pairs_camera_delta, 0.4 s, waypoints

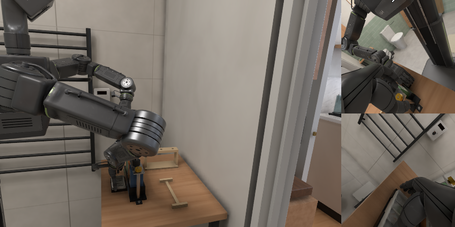R -238 285 918, 0 96 29, -33 -27 90, 81, tips 13 -20 99, 17 96 101, 4 97 101, -10 98 97, -23 92 83. L -239 52 1052, -5 97 23, 4 -23 97, 36, tips 13 -15 104, 20 -64 105, 5 -63 105, -8 -34 55, -18 -33 50. Base. Camera 517, 4 -97 -23

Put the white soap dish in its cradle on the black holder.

R: position x=-2 y=-4 z=-1 thumb thumb_x=+0 thumb_y=+1 thumb_z=-1 index index_x=+0 index_y=+3 index_z=-2 middle middle_x=+0 middle_y=+1 middle_z=-1 ring ring_x=+0 ring_y=+0 ring_z=+0 little little_x=-1 little_y=+3 little_z=-2 | L: position x=+0 y=+0 z=+0 grip=+1 thumb thumb_x=+0 thumb_y=+0 thumb_z=+1 index index_x=+0 index_y=+0 index_z=+0 middle middle_x=+0 middle_y=+0 middle_z=+0 ring ring_x=+0 ring_y=+0 ring_z=+0 little little_x=+0 little_y=+0 little_z=-1 | base forward=+0 left=+0 turn_left=+0.0
